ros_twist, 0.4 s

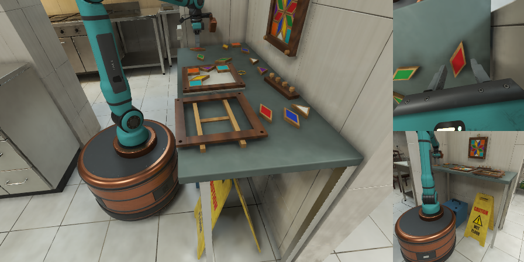R 507 343 900, 0 0 -100, 1 100 0, 57. Camera 396 -921 1232, 4 78 -63, 99 -10 -6

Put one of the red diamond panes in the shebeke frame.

twist: {linear: {x: 0.000, y: -0.003, z: -0.032}, angular: {x: 0.00, y: 0.00, z: -0.02}}
gripper: {position: 0.057}
